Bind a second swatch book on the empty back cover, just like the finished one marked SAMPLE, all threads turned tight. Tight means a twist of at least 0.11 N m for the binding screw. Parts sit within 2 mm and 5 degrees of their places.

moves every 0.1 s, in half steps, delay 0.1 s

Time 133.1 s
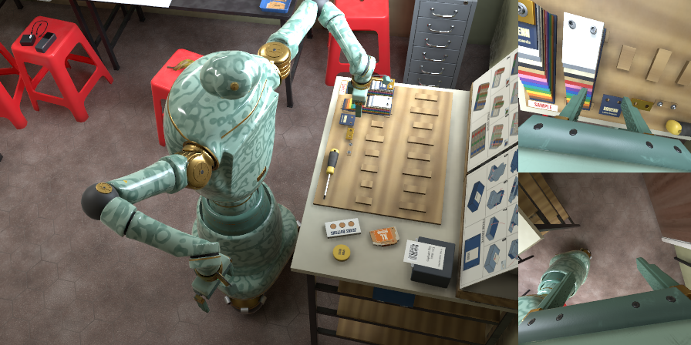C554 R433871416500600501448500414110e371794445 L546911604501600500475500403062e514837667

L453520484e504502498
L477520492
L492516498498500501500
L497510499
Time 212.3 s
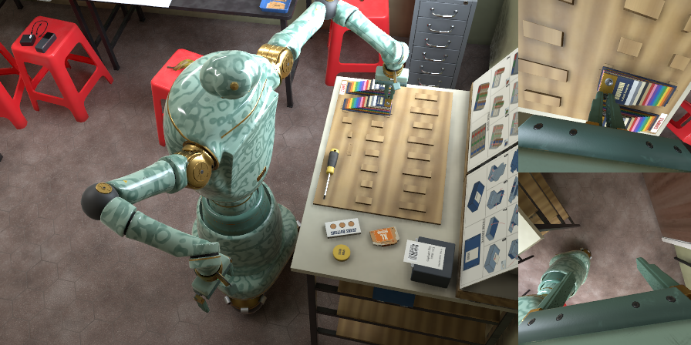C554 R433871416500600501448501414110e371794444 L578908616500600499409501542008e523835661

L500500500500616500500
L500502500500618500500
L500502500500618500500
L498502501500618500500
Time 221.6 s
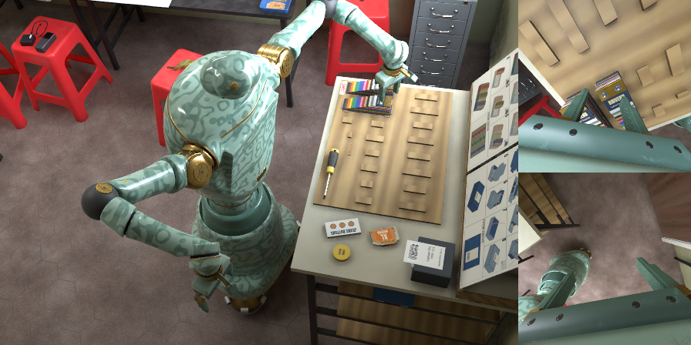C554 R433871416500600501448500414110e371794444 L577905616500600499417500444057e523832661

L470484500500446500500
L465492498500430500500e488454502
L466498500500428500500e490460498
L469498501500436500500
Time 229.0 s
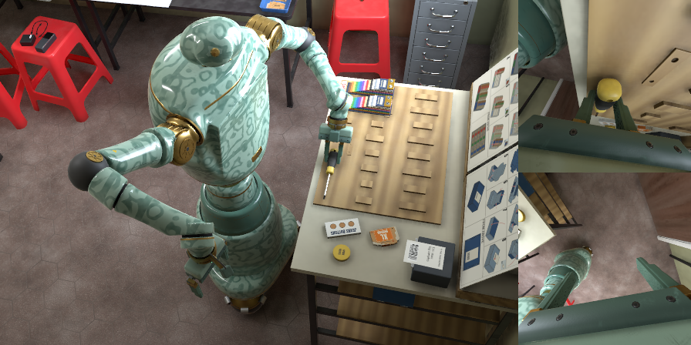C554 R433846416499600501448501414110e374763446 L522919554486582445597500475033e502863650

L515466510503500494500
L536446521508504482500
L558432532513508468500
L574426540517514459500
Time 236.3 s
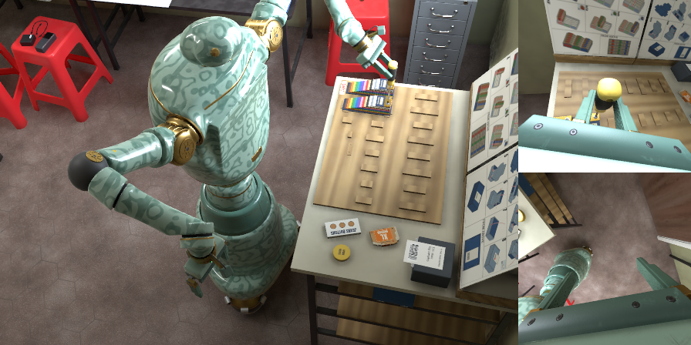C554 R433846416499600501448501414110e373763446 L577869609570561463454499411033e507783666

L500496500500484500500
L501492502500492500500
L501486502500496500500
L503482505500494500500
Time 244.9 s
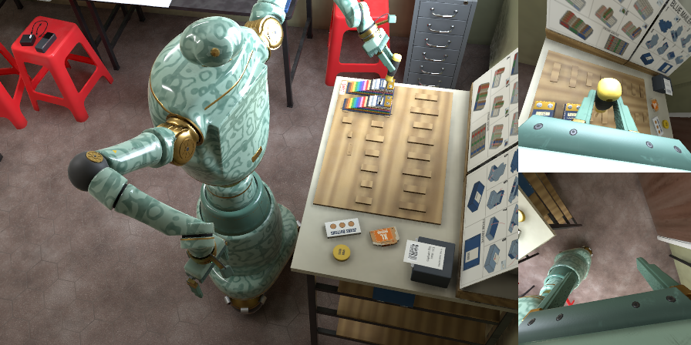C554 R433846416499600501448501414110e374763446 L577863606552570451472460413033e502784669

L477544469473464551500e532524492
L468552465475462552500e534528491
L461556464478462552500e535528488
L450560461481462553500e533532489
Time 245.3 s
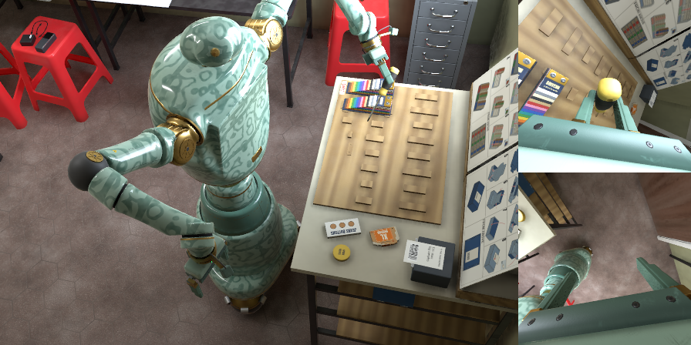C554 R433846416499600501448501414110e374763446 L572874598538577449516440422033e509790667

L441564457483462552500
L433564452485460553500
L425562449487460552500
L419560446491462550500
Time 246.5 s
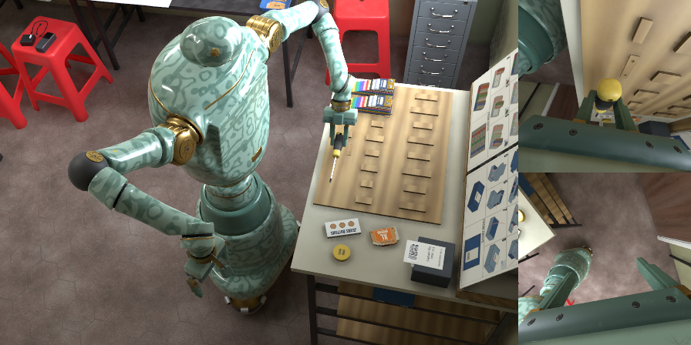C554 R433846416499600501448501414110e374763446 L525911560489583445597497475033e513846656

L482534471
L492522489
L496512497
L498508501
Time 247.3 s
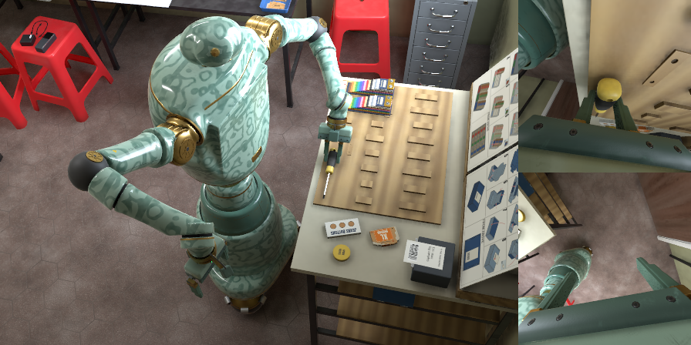C554 R433846416499600501448501414110e374763446 L522919555486582445597500475033e512853652

hold
hold
L500500500
hold
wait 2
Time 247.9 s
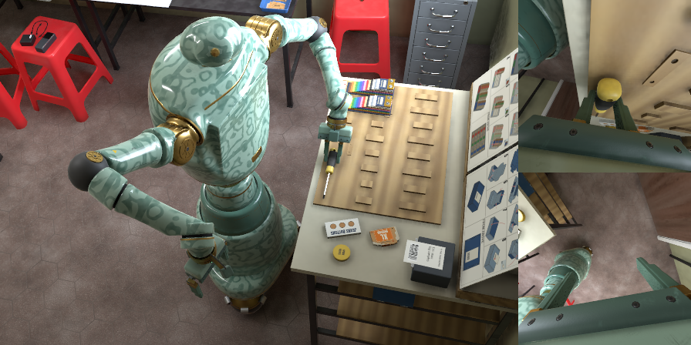C554 R433846416499600501448501414110e374763446 L522919555486583445597500475033e512853652

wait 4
L500500500500500500526
hold
hold
hold
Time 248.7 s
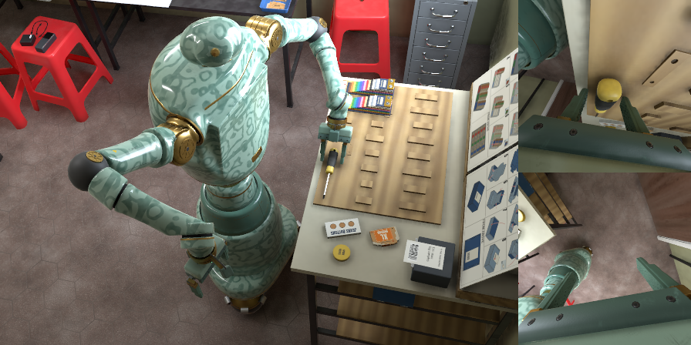C554 R433846416499600501448501414110e374763446 L522919555486583445597500475059e512853652

L498496501
L501488502
L504476503
L514454509502500499500
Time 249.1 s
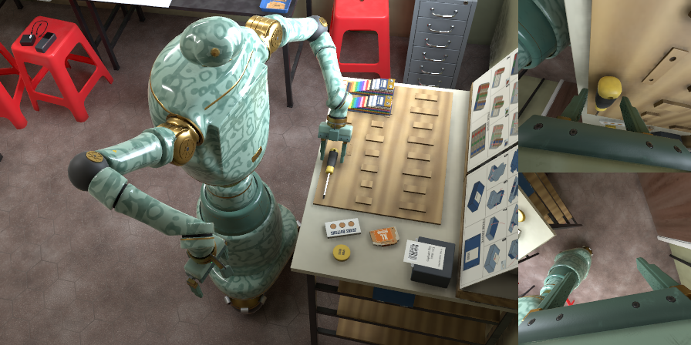C554 R433846416499600501448501414110e374763446 L522917555486583445597500475059e513852653

L526434518506500499500
L532434522517500498500
L535440522527500495500
L531446520530500493500
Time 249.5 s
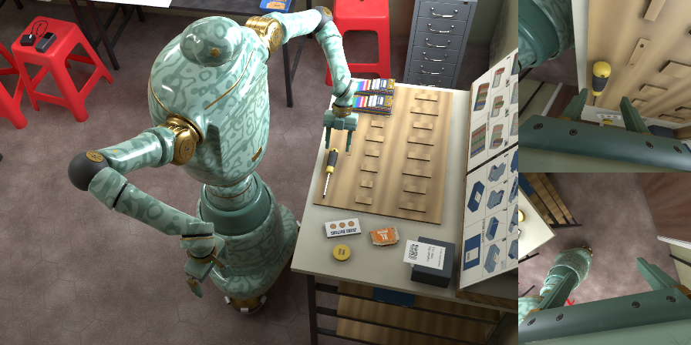C554 R433846416499600501448501414110e374763446 L529903559488589455597500475059e519843654

L523448517528500492500
L515456510522500495500
L507468505514500497500
L503484501
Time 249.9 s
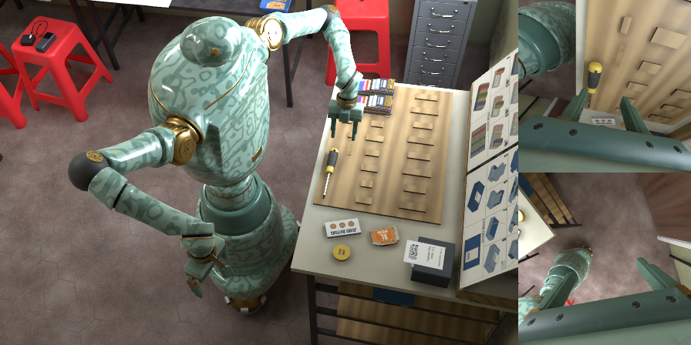C554 R433846416499600501448501414110e374763446 L532893562492595470597500475059e524840650

hold
hold
hold
hold
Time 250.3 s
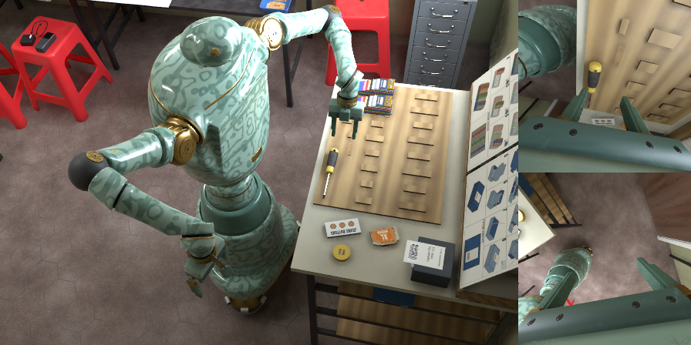C554 R433846416499600501448501414110e374763446 L532893562492595470597500475059e525840650

hold
hold
hold
hold
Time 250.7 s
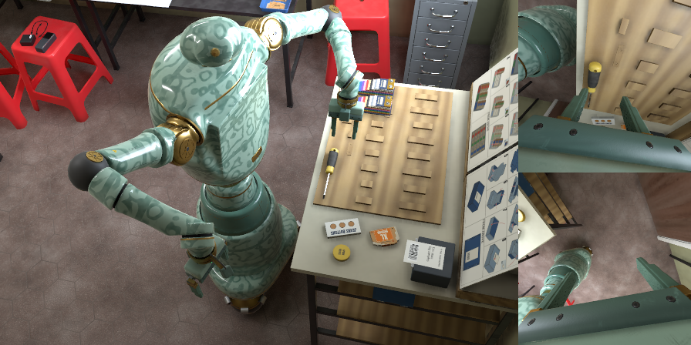C554 R433846416499600501448501414110e374763446 L532893562492595470597500475059e525840650

done
